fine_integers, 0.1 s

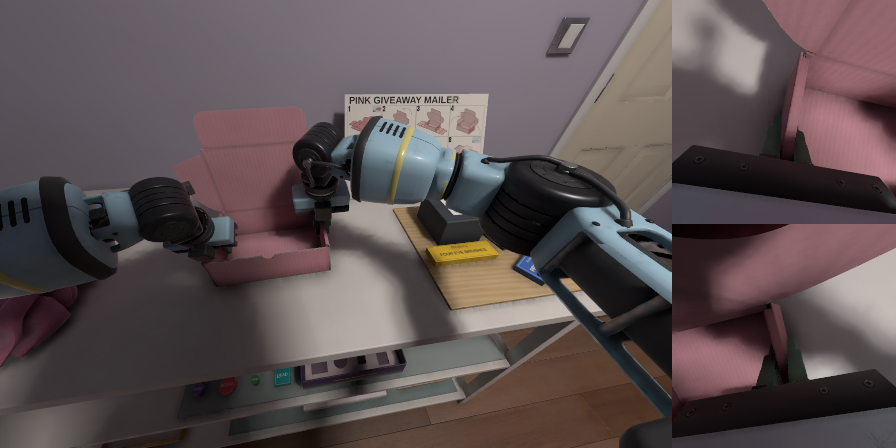R 637 -46 42, 17 0 -99, 0 -100 0, 10. L 625 183 22, 48 -1 -88, 0 -100 1, 9. Base. Head -9 40. Camera 232 -14 394, 76 -12 -64, -16 -99 0
63679,-4601,4236,31285,39,2713,1032,62516,18290,2220,30311,120,7768,915,0,0,0,-1615,6999

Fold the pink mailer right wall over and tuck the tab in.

64036,-4692,4297,31285,-39,2791,888,62589,18531,542,30324,36,7761,762,-2,-7,-3,-1585,6993
